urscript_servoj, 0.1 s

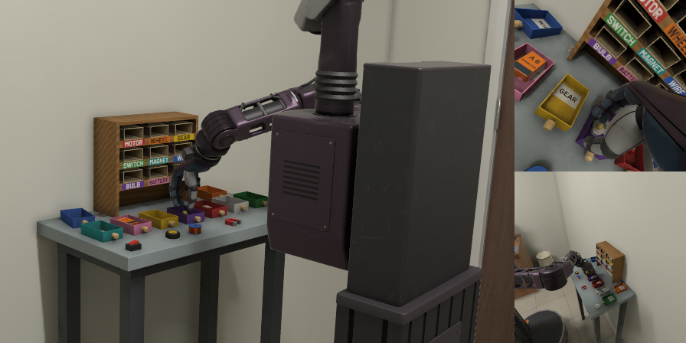R joints 108 48 -116 114 57 -66 86, 527 -169 896, 0 0 -100, 99 -16 0, 28, tips 12 19 104, 20 60 105, 5 59 105, -8 34 54, -18 32 48. Torso joints 578. Base. Camera -572 975 1297, 61 -77 -20, -78 -63 5
servoj([1.8833, 0.8388, -2.0323, 1.9983, 0.9920, -1.1524, 1.5021])
rq_move(167)
set_thumb([0.012, 0.019, 0.104])
set_index([0.020, 0.060, 0.105])
set_middle([0.005, 0.059, 0.105])
set_ring([-0.008, 0.034, 0.054])
set_little([-0.018, 0.032, 0.048])
set_torso([0.578])
set_base([0.000, 0.000, 0.0000])

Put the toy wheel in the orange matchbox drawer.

servoj([1.8873, 0.7359, -2.0317, 2.1365, 0.9589, -1.2530, 1.7040])
rq_move(166)
set_thumb([0.013, 0.019, 0.104])
set_index([0.020, 0.061, 0.105])
set_ring([-0.008, 0.034, 0.055])
set_little([-0.017, 0.032, 0.049])
set_torso([0.579])
set_base([0.000, 0.000, -0.0002])
